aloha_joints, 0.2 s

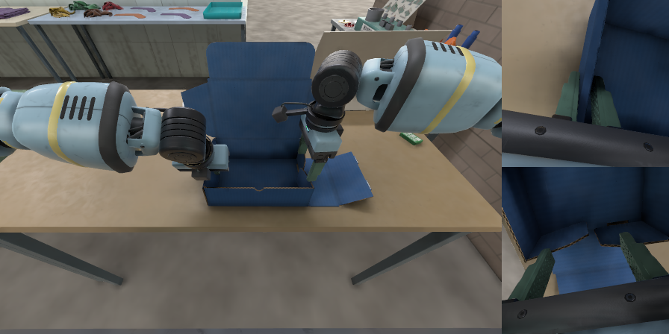R joints 129 33 -97 98 95 -86 -30, 529 -140 908, 3 1 -100, 100 8 3, 79. L joints 130 30 -107 113 67 -72 88, 535 102 870, 43 -2 -90, -1 -100 2, 15. Torso joints 358. Base. Head 0 49. Camera 206 0 1257, 66 0 -75, 0 -100 0
[2.276, 0.532, -1.870, 1.970, 1.175, -1.253, 1.528, 0.14, 2.245, 0.571, -1.685, 1.709, 1.662, -1.498, -0.517, 0.72, 0.358, 0.000, 0.000, 0.000, -0.002, 0.851]

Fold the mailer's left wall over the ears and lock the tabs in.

[2.253, 0.526, -1.884, 1.949, 1.156, -1.243, 1.525, 0.11, 2.232, 0.570, -1.697, 1.711, 1.641, -1.483, -0.513, 0.73, 0.357, 0.000, 0.000, 0.000, -0.001, 0.850]
